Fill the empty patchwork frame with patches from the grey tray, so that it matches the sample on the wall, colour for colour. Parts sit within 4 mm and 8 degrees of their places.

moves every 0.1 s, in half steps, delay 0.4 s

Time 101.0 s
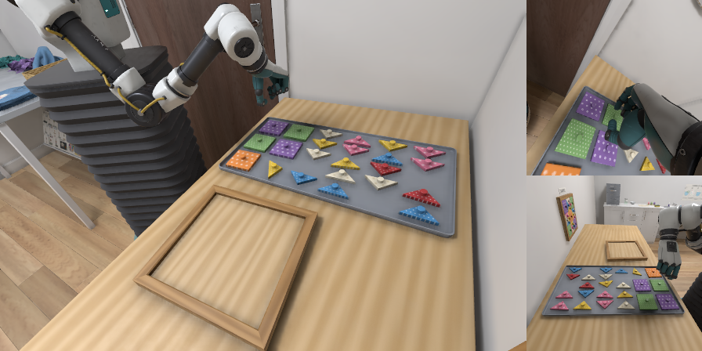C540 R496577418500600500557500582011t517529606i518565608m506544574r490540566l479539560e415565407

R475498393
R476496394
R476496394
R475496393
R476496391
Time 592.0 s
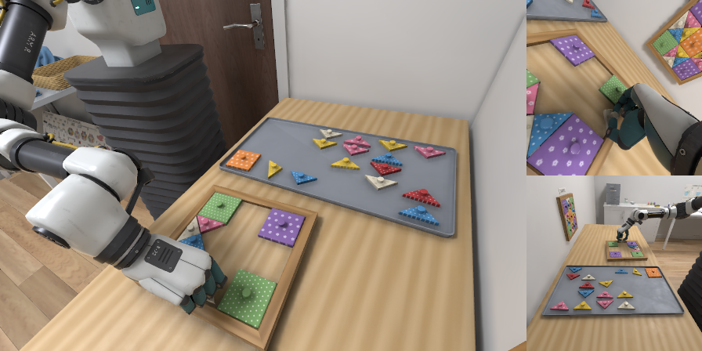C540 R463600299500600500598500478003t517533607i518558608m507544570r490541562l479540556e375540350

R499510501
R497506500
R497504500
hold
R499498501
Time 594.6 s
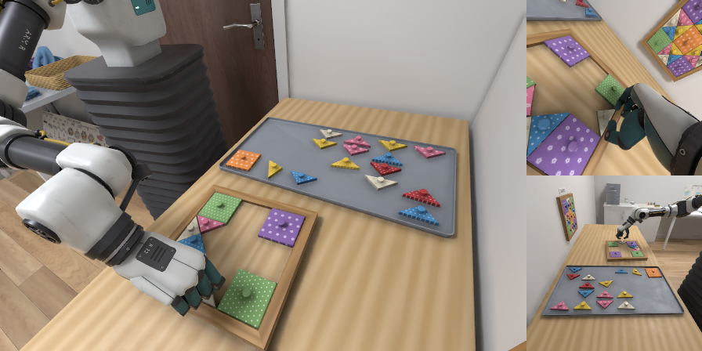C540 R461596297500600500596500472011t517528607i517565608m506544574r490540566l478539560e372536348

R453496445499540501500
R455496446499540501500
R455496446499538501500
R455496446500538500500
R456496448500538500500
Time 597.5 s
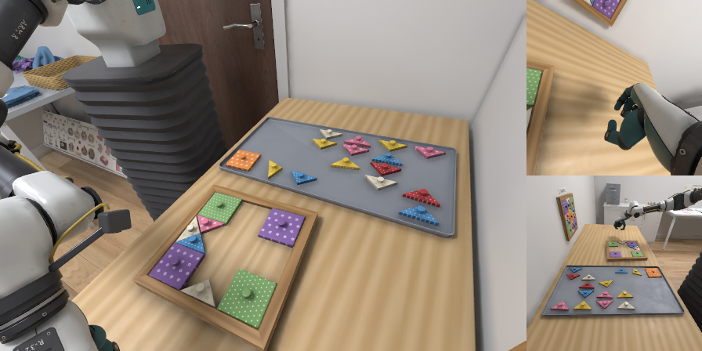C540 R450591266500600500557500418011t517528607i517565608m506544574r490540566l478539560e379527342

B500500576
B500500579
B500500583
B500500585
B500500587
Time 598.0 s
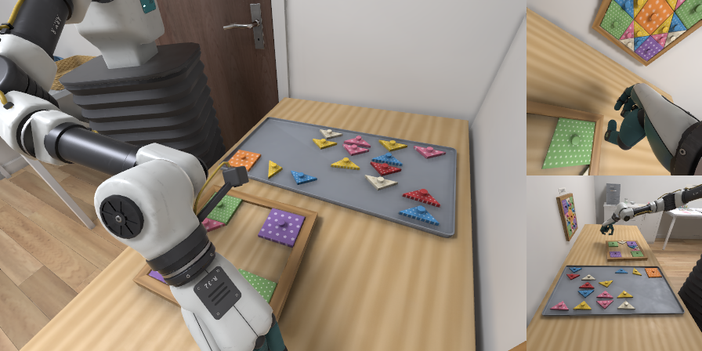C540 R492591281500600500573500432011t517528607i517565608m506544574r490540566l478539560e405527340

B501500587
B501500588
B501500587
B500500584
B500500583
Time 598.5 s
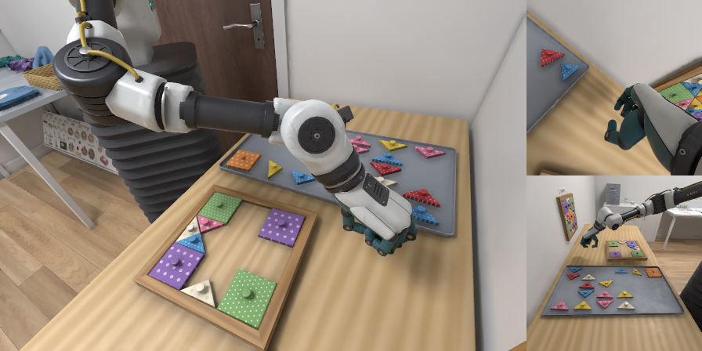C540 R540591316499600500590500456011t517528607i517565608m506544574r490540566l478539560e441527347

B500500578
B500500575
B500501569
B501500564
B501500556
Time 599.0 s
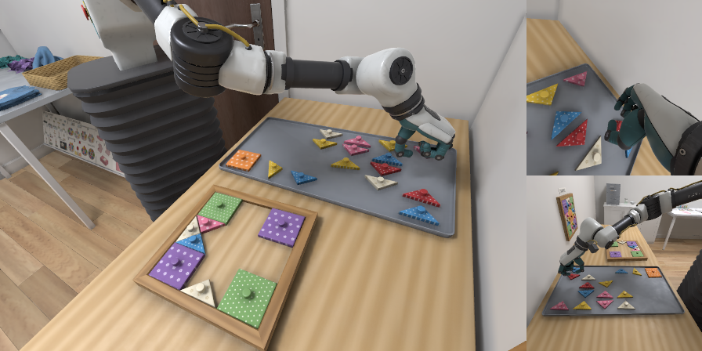C540 R578591366499600500599500485011t517528607i517565608m506544574r490540566l478539560e474527365

B500500550
B500500542
B500500536
B500500527
B500500518
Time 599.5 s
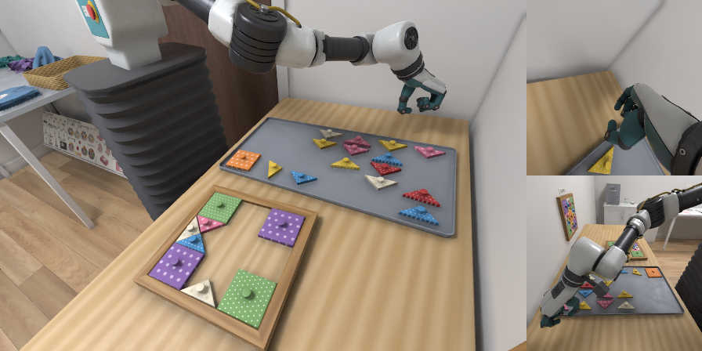C540 R596591412500600499600500510011t517528607i517565608m506544574r490540566l478539560e495527385

B500500509
hold
hold
R499496496500502500500
R510494476500512500500
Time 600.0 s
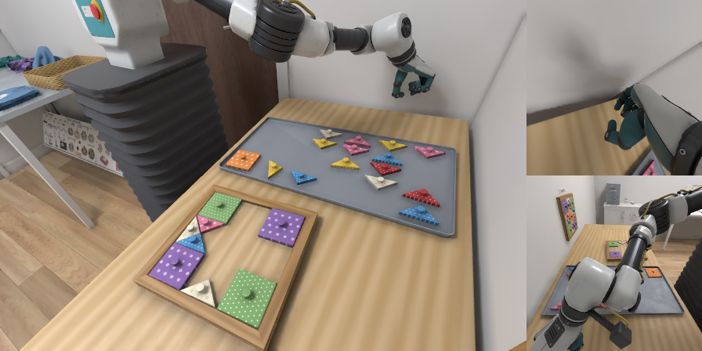C540 R601591435500600499598500521011t517528607i517565608m506544574r490540566l478539560e503527397

R521494453500524500500
R527494436500534500500
R523496432500538500500
R518494431499540499500
R513494434499538499500
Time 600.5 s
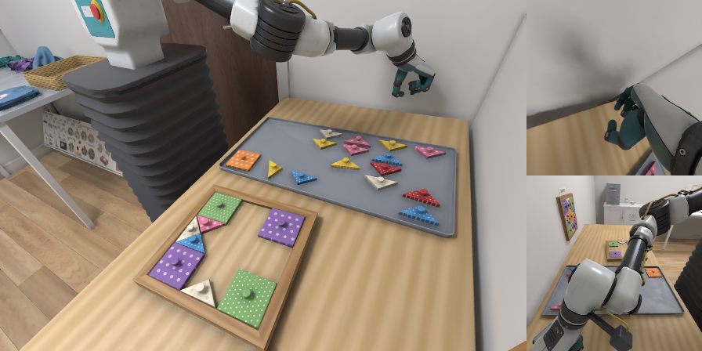C540 R601591434500600500598501519011t517528607i517565608m506544574r490540566l478539560e504527398

R504496434499538499500
R499496434499538499500
R492496432499540499500
R487494434500540500500
R479496434500540500500
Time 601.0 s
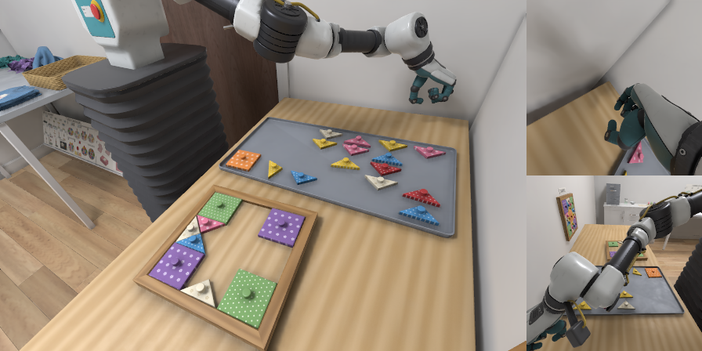C540 R608591417499600500599501487011t517528607i517565608m506544574r490540566l478539560e505528401

R475496435500538500500
R466502435499538499500
R462508439499538499500
R456520442500536500500
R458528449500530500500
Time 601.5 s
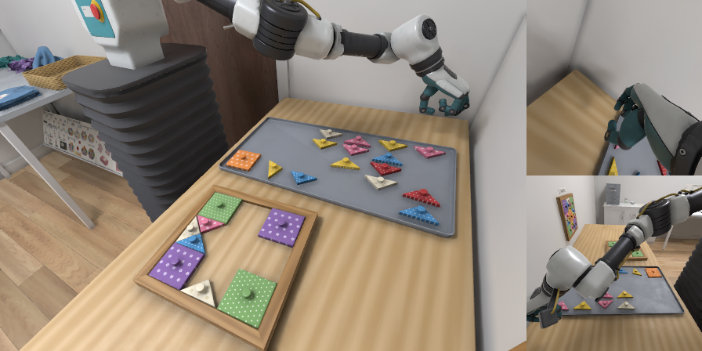C540 R607591400500600500589500454011t517528607i517565608m506544574r490540566l478539560e505526398

R466532463500520500500
R477530480
R487518493
hold
hold
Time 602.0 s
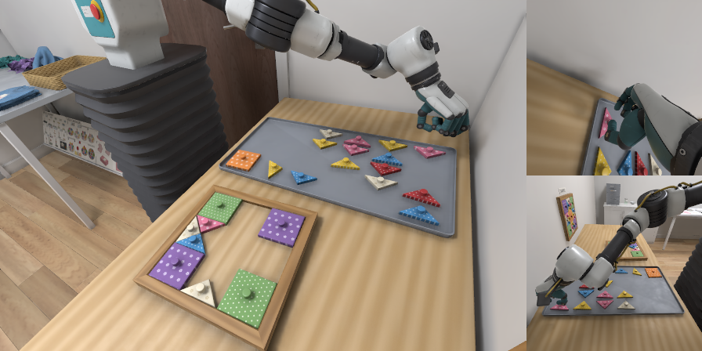C540 R598596385500600500571500429011t517528607i517565608m506544574r490540566l478539560e502521392

hold
hold
hold
R496492504
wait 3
R496508501
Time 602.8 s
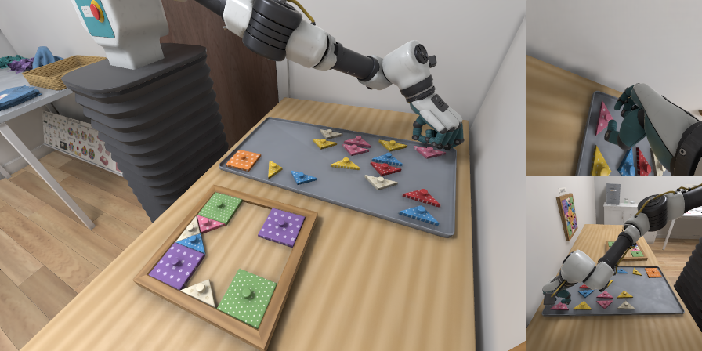C540 R596601382500600500568500427011t517528607i517565608m506544574r490540566l478539560e501525392

R497522503
R496526504
R496520504
R496508501
R496500501500500500500
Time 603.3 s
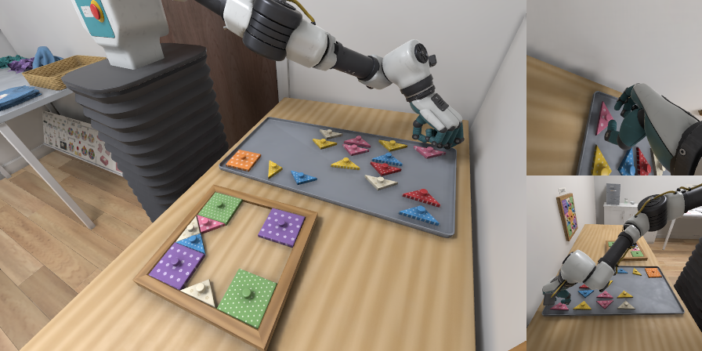C540 R596601382500600500568500427011t517528607i517565608m506544574r490540566l478539560e501526393

hold
Rt500505500i500495500
hold
Ri501495500
Ri501495500
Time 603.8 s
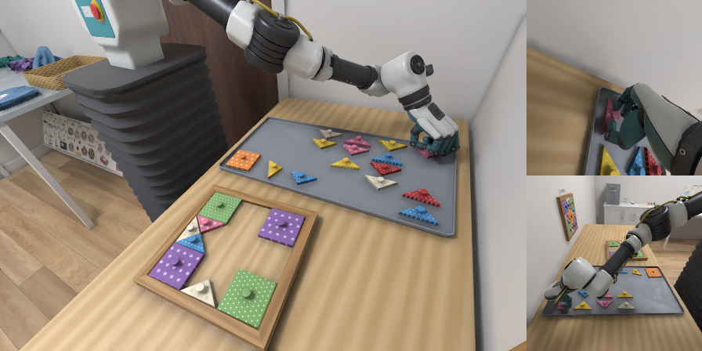C540 R596606383500600500568500427011t517528607i517565608m506544574r490540566l478539560e500532398

Rt500497500i500495500
Rt501499499i500499499
R496492501m500500498r500501498l501500498
R496474501t500504499i500498499m500500497
R494454503t500503499m500500497r500500497l501500497
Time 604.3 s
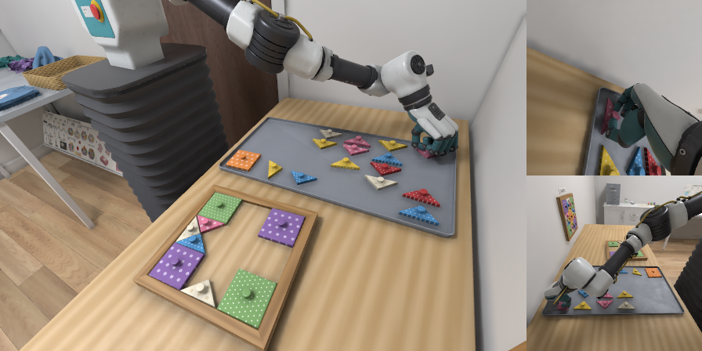C540 R596606383500600500568500427004t517533607i518560608m506544574r490540566l478539560e500532398

R493438516m500500497r499500498
R490436533
R487446549500496500500r500501499
R486462557l500501499
R483480548501496501500e533418518
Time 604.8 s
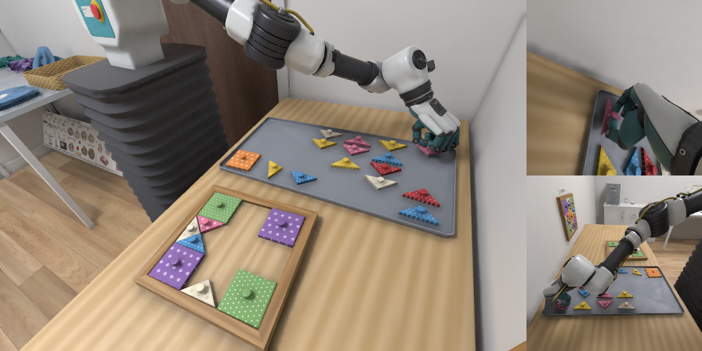C540 R596602383500600500568500427004t518532606i518558608m506544571r491541563l479539557e501528394

R487490527e523448517
Re510478510
hold
hold
hold
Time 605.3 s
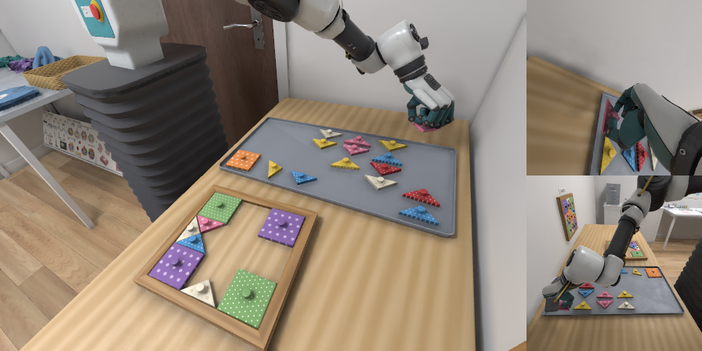C540 R595593393501600500570499428003t518533606i518558608m506544569r490541562l479540556e507505391

hold
hold
R503486503499494499500e484536487
R511486511500486500500e473572484
R511490517500482500500e477574494
R514492523500478500500e486560506
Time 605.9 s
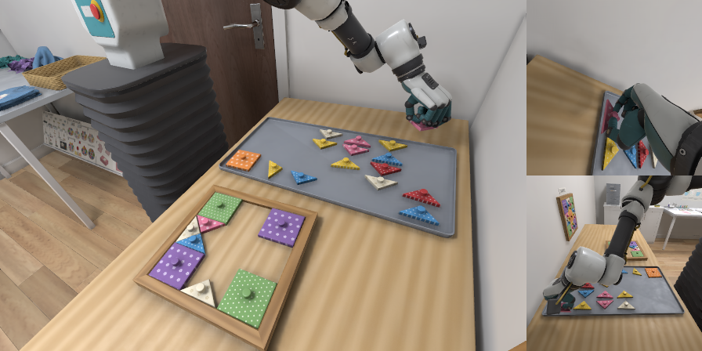C540 R594593395500600500570500429003t518533606i518558608m506544569r490541562l479540556e508502392

R520492525499472499500e492552511
R524492530500464500500
R527492530499460499500
R524492530499460499500
R521494530501462499500
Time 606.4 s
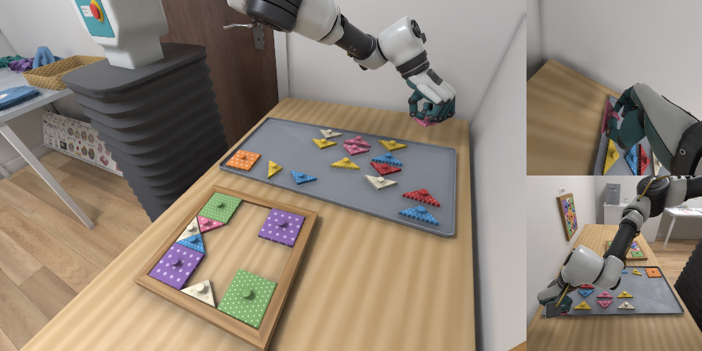C540 R598591397500600500578500437003t518533606i518558608m506544569r490541562l479540556e504513390

R517492528501462499500
R514494528501462499500
R511494528499460499500
R510494527499460499500
R507494527500460500500
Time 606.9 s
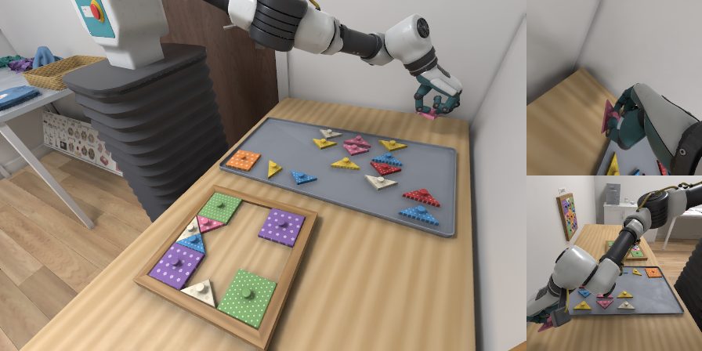C540 R605591405500600500594500466003t518533606i518558608m506544569r490541562l479540556e504522394

R504494527501460499500
R500494525500462500500
R497494523499462499500
R496494524500460500500
R493496524500460500500
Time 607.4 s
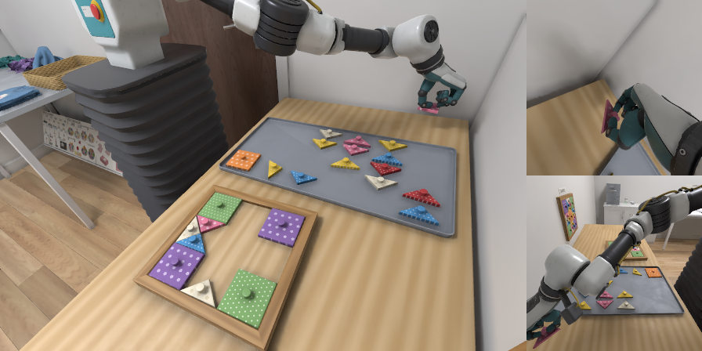C540 R609591412500600500600500499003t518533606i518558608m506544569r490541562l479540556e505525399

R490496524500460500500
R486496523500460500500
R483494523500460500500
R479494521500460500500
R477494520499460499500
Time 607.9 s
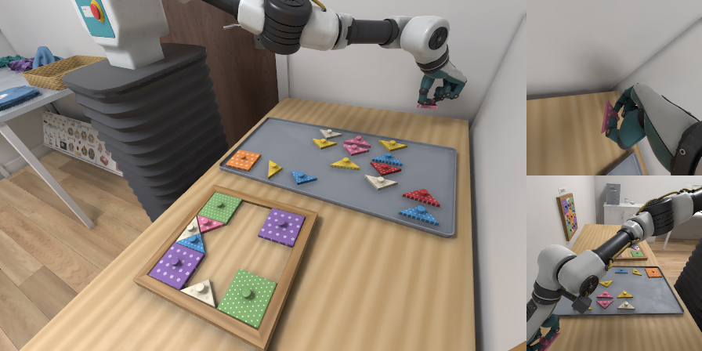C540 R610590418500600500594500533003t518533606i518558608m506544569r490541562l479540556e508525403

R475494520499460499500
R472494520500460500500
R469494520500462500500
R465494521500462500500
R462494518500460500500
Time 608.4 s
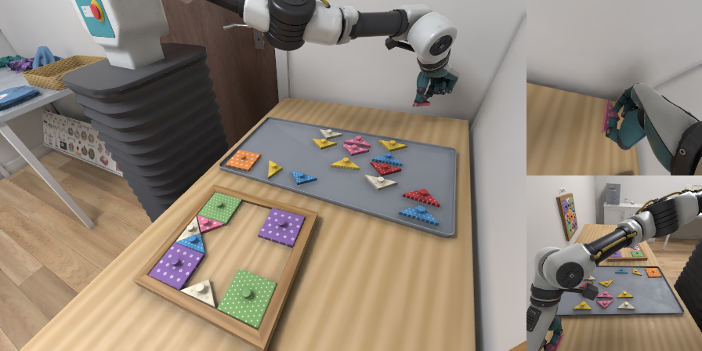C540 R607591423500600500577500563003t518533606i518558608m506544569r490541562l479540556e511524408

R459494516500460500500
R458494517501462501500
R452494517500462500500
R452494517500462500500
R451494513500464500500
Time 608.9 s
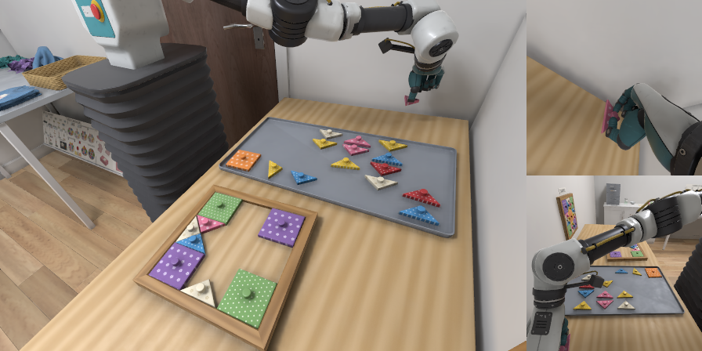C540 R601591428501600500551500586003t518533606i518558608m506544569r490541562l479540556e512523411

R453494513500474500500
R459494510500486500500
R472494506
R487494501501498501500
hold
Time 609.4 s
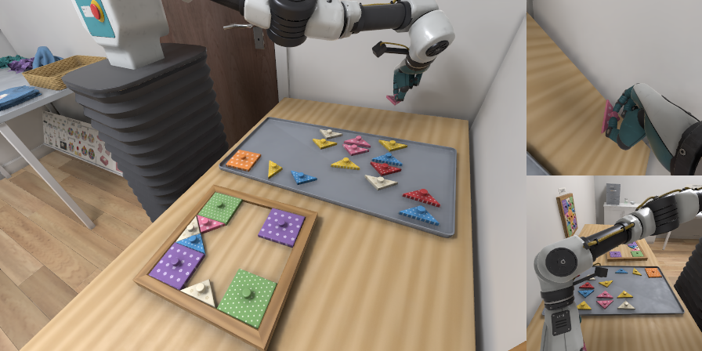C540 R591591432501600500520500598003t518533606i518558608m506544569r490541562l479540556e511522407

hold
hold
hold
R493496501
hold
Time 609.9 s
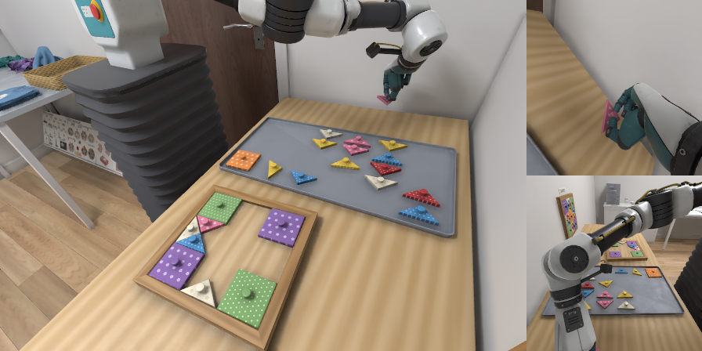C540 R586590433500600500513499599003t518533606i518558608m506544569r490541562l479540556e509520401

R494496500
hold
R494496500
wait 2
B500500497
B500500490
B500500480
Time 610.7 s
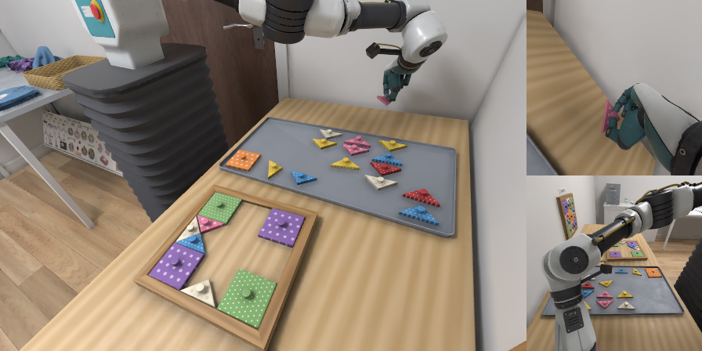C540 R586591433500600500514500599003t518533606i518558608m506544569r490541562l479540556e509520401

B500500470
B500500461
B500500452
B500500444
B500500436
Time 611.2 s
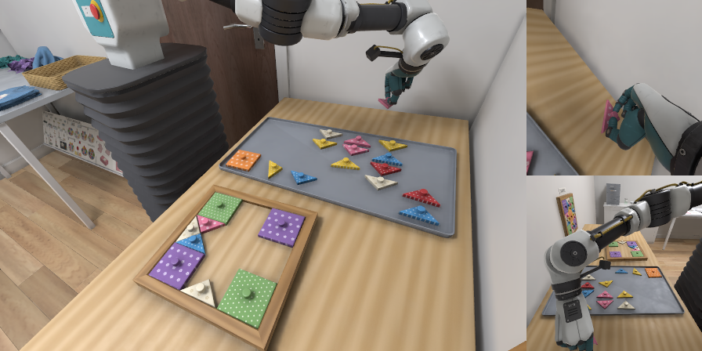C540 R585591426500600500517500598003t518533606i518558608m506544569r490541562l479540556e507519398

B500500429
B499500425
B499500422
B500500416
B500500415
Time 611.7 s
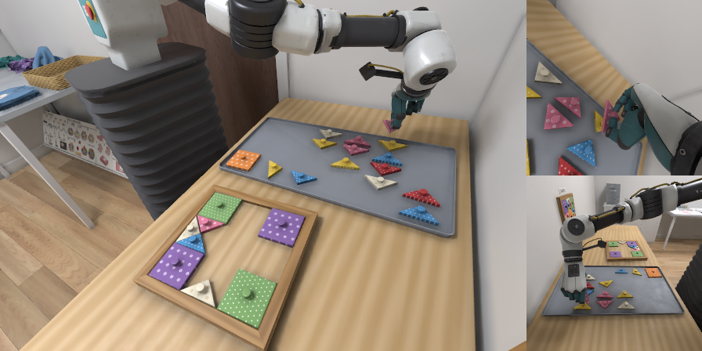C540 R575591391500600500536500593003t518533606i518558608m506544569r490541562l479540556e495519380

B500499414
B500499415
B500500414
B500500417
B500500420
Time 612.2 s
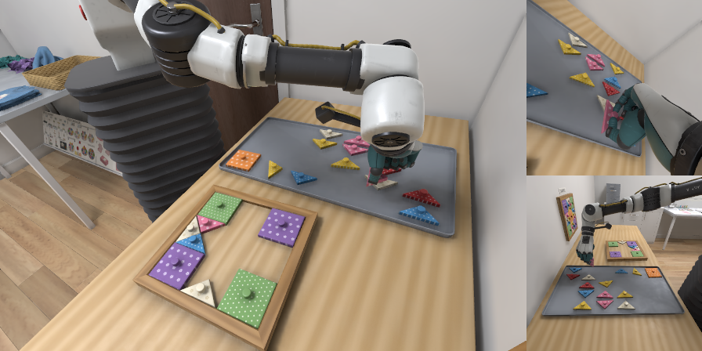C540 R547591344500600500561500579003t518533606i518558608m506544569r490541562l479540556e467519357

B500500424
B499500431
B499500437
B500500444
B500500452
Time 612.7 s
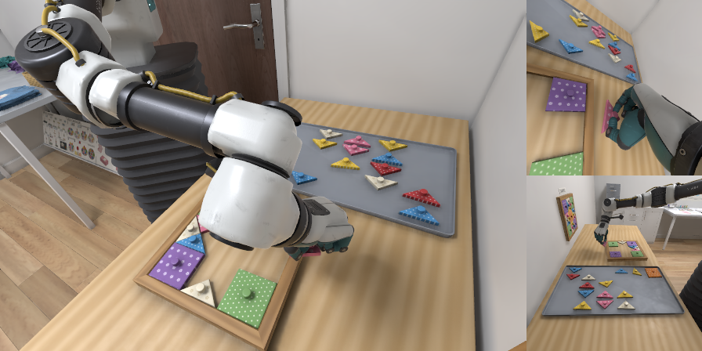C540 R506591306501600500582499558003t518533606i518558608m506544569r490541562l479540556e434519341

B500500462
B500500470
B500500480
B500500489
hold
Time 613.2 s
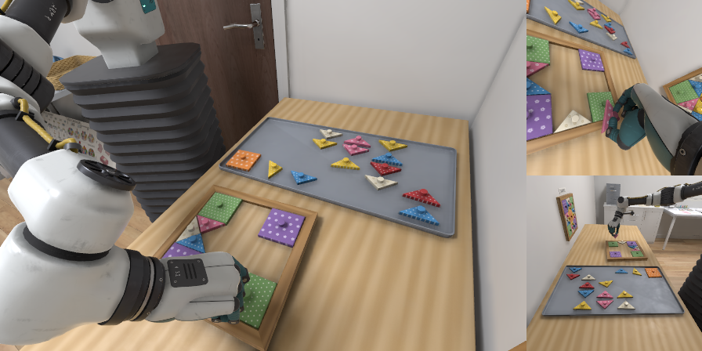C540 R472591288501600500592499540003t518533606i518558608m506544569r490541562l479540556e407519337

hold
R503496508500498500500
R518496521500490500500
R534496537500482500500
R542496551500474500500
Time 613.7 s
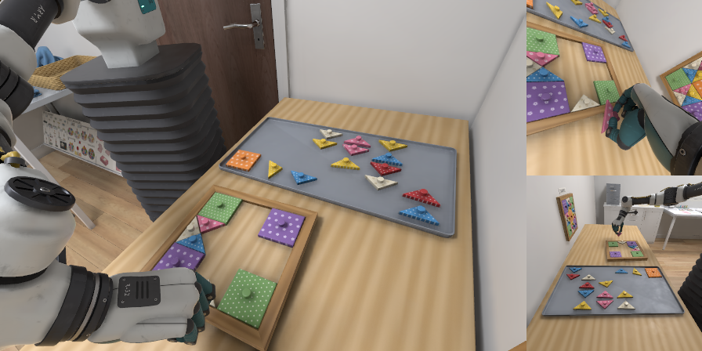C540 R463591285501600500594499535003t518533606i518558608m506544569r490541562l479540556e399519337

R537496557499468501500
R518498558499466501500
R501500558500466500500
R479504555500464500500
R465510549500466500500
